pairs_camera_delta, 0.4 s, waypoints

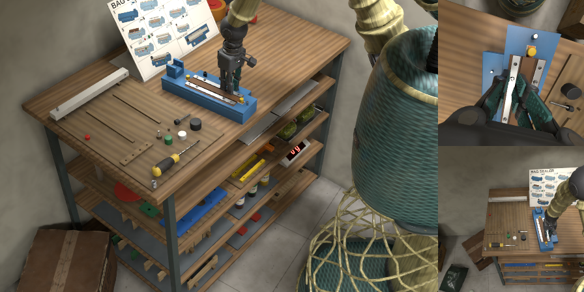R 36 -204 1911, -5 69 72, -66 52 -54, 15. Base. Camera 1276, 0 -71 -70

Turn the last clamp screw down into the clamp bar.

position x=-2 y=+5 z=-5 rotation rx=+0.3 ry=-37.7 rz=-36.9 | base forward=+0 left=+0 turn_left=+0.0
